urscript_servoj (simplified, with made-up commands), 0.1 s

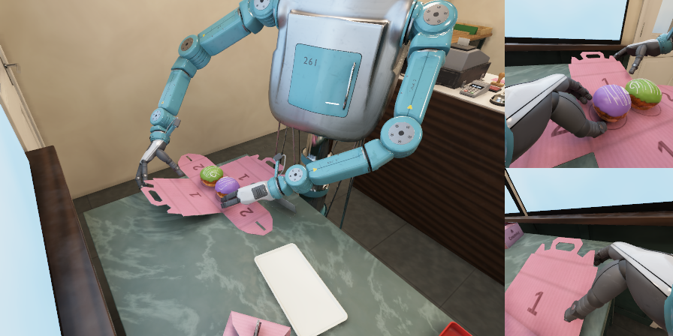R joints 29 57 -65 69 0 14 122, 487 -346 48, 22 71 -67, 96 -29 0, 96, tips 15 -14 122, 21 107 123, 4 107 124. L joints 43 9 -91 63 -16 -4 118, 405 -128 17, -17 -69 -70, -93 36 -12, 56, tips 20 -14 124, 21 -85 126, 6 -85 125. Torso joints 456. Base. Camera 991 259 641, -71 -40 -58, -51 86 3
right: servoj([0.5141, 1.0028, -1.1324, 1.2120, -0.0009, 0.2469, 2.1252])
right: rq_move(0)
right: set_thumb([0.015, -0.014, 0.122])
right: set_index([0.021, 0.107, 0.123])
right: set_middle([0.004, 0.107, 0.124])
left: servoj([0.7444, 0.1611, -1.5920, 1.1025, -0.2791, -0.0736, 2.0600])
left: rq_move(107)
left: set_thumb([0.020, -0.014, 0.124])
left: set_index([0.021, -0.085, 0.126])
left: set_middle([0.006, -0.085, 0.125])
set_torso([0.456])
set_base([0.000, 0.000, 0.0000])

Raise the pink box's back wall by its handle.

right: servoj([0.4465, 1.1457, -1.0797, 1.4811, 0.0374, 0.1227, 2.1235])
right: set_middle([0.004, 0.108, 0.124])
left: servoj([0.7431, 0.1529, -1.6032, 1.0808, -0.2743, -0.0672, 2.0623])
left: rq_move(91)
left: set_thumb([0.016, -0.009, 0.124])
left: set_middle([0.004, -0.085, 0.126])
